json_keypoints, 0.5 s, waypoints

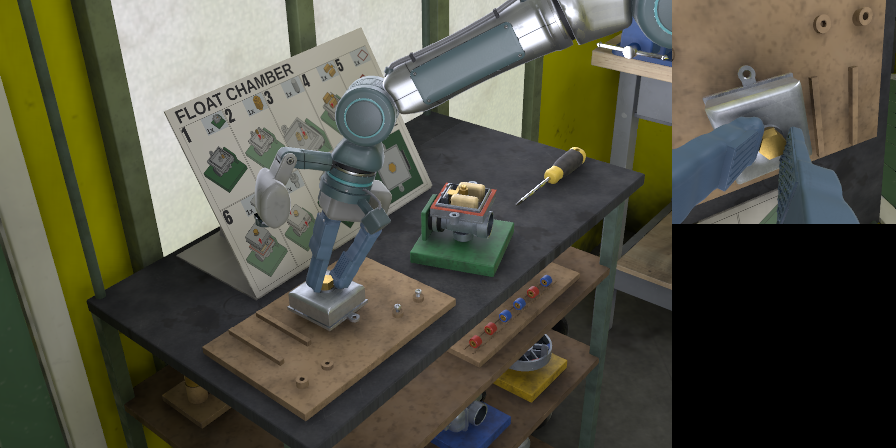R 622 359 73, 21 26 -94, 58 74 34, 18. Base. Camera 39 1119 745, 50 -69 -52, -83 -55 -7
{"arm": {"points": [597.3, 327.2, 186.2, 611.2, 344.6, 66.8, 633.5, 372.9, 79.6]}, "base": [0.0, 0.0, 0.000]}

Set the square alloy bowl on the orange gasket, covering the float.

{"arm": {"points": [597.5, 327.0, 190.7, 614.2, 348.0, 72.9, 630.7, 369.0, 82.3]}, "base": [0.0, -0.2, 0.000]}
